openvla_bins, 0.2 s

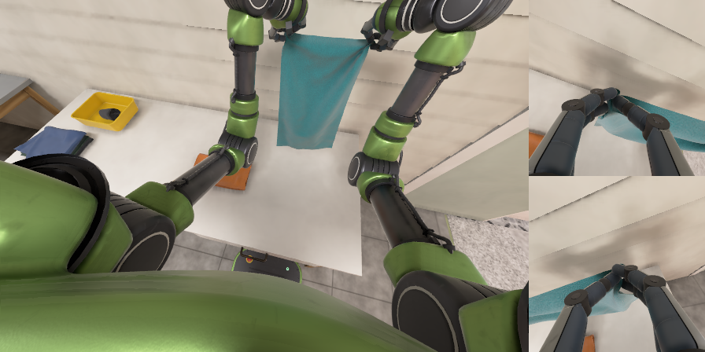R 302 -380 490, 15 -34 93, 91 40 0, 0, tips 0 -4 146, 12 2 147, -12 11 146. L 71 -421 513, 15 -33 93, 98 -7 -19, 0, tips 0 3 145, 12 -9 148, -12 -18 145. Base. Camera 1610, 0 -48 -88

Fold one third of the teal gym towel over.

128 128 129 128 128 128 0 128 128 128 128 128 128 128 128 128 128 128 129 128 128 128 0 128 128 128 128 128 128 128 128 128 128 128 128
